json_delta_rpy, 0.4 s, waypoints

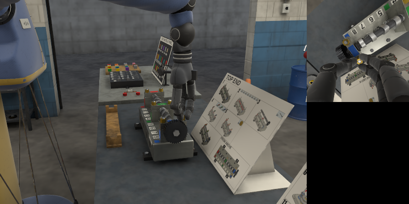R 749 -483 181, 1 0 -100, 57 82 0, 3, tips 0 -13 176, 15 13 178, -15 12 178. Base. Camera 561 -1335 513, 10 94 -31, 99 -11 -2

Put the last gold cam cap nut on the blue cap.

{"arm": {"position": {"x": -1.5, "y": 2.4, "z": 0.6}, "rotation": {"roll": 0.3, "pitch": 0.1, "yaw": -46.1}, "grip": 0.00, "thumb": {"thumb_x": 0.0, "thumb_y": 4.5, "thumb_z": -2.1}, "index": {"index_x": 0.0, "index_y": -6.0, "index_z": -2.0}, "middle": {"middle_x": 0.0, "middle_y": -7.0, "middle_z": -3.0}}}
